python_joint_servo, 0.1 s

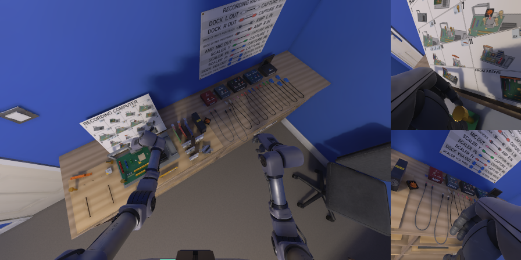R joints -7 19 124 14 -78 9, 433 -331 247, 0 0 -100, 100 2 0, 32, tips 15 23 124, 23 70 125, 5 70 126, -13 70 122, -33 70 109. L joints 16 -2 60 -40 -77 95, 490 359 74, -1 0 -100, -9 -100 0, 10, tips 15 -29 124, 22 -64 126, 5 -43 68, -11 -40 60, -27 -38 55. Torso joints 776. Base. Head 0 66. Camera 220 0 926, 41 0 -91, 0 -100 0
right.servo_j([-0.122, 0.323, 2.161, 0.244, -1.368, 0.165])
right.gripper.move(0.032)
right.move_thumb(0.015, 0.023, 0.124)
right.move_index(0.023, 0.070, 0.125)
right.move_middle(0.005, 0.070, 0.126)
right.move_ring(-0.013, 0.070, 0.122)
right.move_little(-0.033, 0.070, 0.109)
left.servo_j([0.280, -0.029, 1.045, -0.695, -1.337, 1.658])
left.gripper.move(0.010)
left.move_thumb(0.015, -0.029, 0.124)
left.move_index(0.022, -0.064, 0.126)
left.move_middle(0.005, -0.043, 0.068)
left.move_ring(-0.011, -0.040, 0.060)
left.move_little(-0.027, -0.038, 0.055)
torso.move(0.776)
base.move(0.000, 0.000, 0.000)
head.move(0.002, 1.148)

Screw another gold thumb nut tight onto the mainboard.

right.servo_j([-0.123, 0.322, 2.161, 0.243, -1.367, 0.164])
right.move_middle(0.005, 0.071, 0.125)
left.servo_j([0.125, 0.022, 1.259, -0.574, -1.055, 1.151])
left.gripper.move(0.000)
left.move_thumb(0.016, -0.037, 0.122)
left.move_index(0.021, -0.054, 0.123)
left.move_middle(0.005, -0.043, 0.065)
left.move_ring(-0.011, -0.041, 0.059)
left.move_little(-0.027, -0.039, 0.053)
